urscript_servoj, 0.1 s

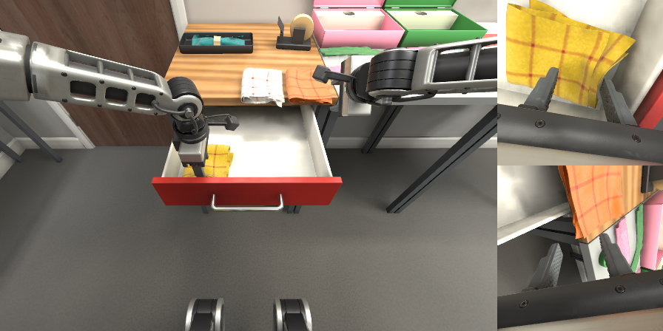R joints 106 46 -123 106 -138 49 -4, 582 -214 854, 74 1 -67, 67 1 74, 51. L joints 95 26 -122 92 -89 59 -24, 463 118 726, 5 0 -100, -100 -1 -5, 56. Torso joints 306. Base. Head 0 52. Camera 115 0 1172, 62 0 -79, 0 -100 0
servoj([1.8465, 0.7999, -2.1507, 1.8511, -2.4163, 0.8542, -0.0716]) # right
rq_move(138) # right
servoj([1.6618, 0.4487, -2.1220, 1.6144, -1.5568, 1.0380, -0.4114]) # left
rq_move(124) # left
set_torso([0.306])
set_base([0.000, 0.000, 0.0000])
set_head([0.0004, 0.9076])

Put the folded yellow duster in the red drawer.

servoj([1.6680, 0.4539, -2.1225, 1.6310, -1.5601, 1.0404, -0.4006]) # left
